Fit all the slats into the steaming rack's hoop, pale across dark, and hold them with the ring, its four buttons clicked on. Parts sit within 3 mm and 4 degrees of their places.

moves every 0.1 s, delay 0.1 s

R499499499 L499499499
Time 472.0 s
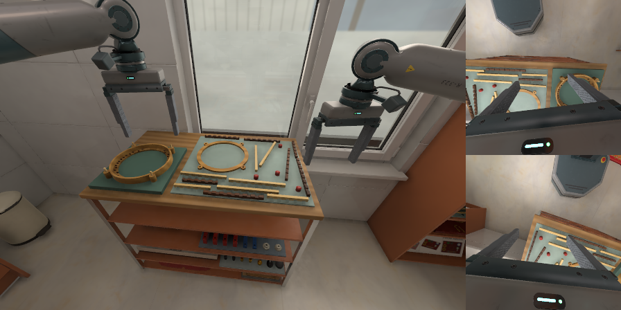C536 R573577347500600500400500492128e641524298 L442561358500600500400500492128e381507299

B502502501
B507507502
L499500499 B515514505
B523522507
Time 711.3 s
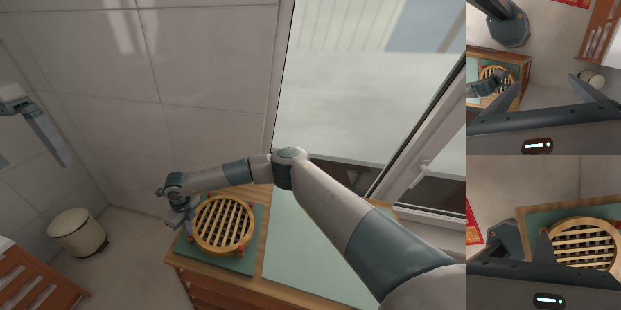C536 R458662338500600500550500587000e541575337 L389561321500600500400500492128e344525256

hold
R501500499
R501493499500500500531
R501492499
hold
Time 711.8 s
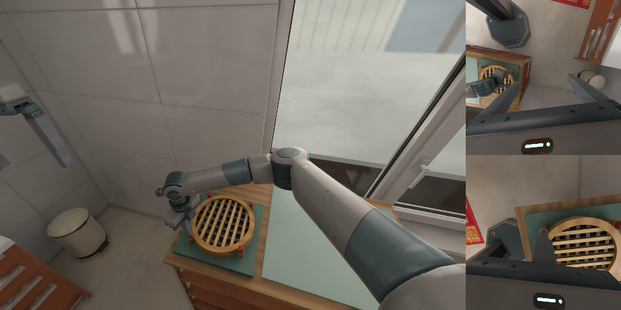C536 R458661337500600500550500587027e542574337 L389561321500600500400500492128e345524255

hold
R502498499
R502508499
R501517500
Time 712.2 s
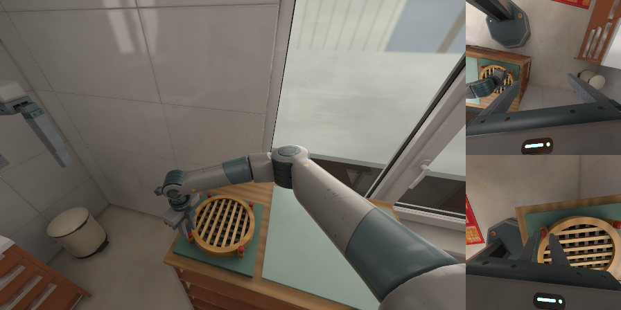C536 R458660337500600500550500587031e542574337 L389561321500600500400500492128e345524255

R501517499
hold
hold
hold
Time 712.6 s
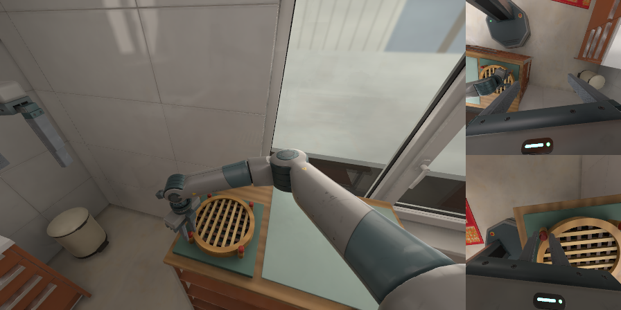C536 R458665337500600500550500587031e542576336 L389561321500600500400500492128e345524255

R501499499500500500469
hold
hold
hold
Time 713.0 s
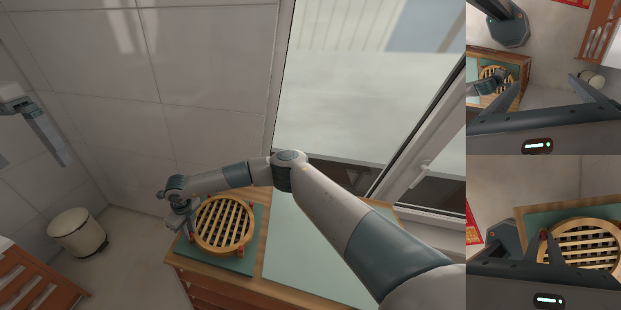C536 R458665337500600500550500587021e541577336 L389561321500600500400500492128e345524255

hold
hold
R501498499
R501497499
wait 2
R501497499500500500510
R501497499500500500509
hold
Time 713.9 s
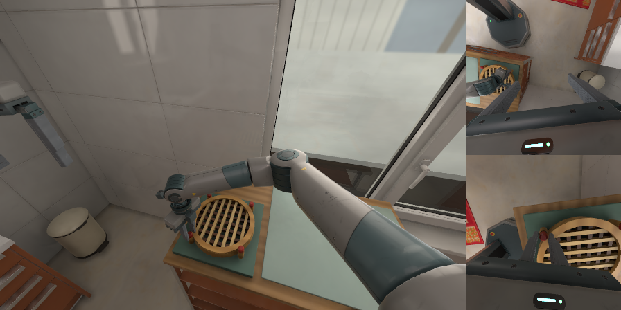C536 R458664337500600500550500587031e541576336 L389561321500600500400500492128e345524255

hold
R501494499
R501484499
R503468499
R508453498
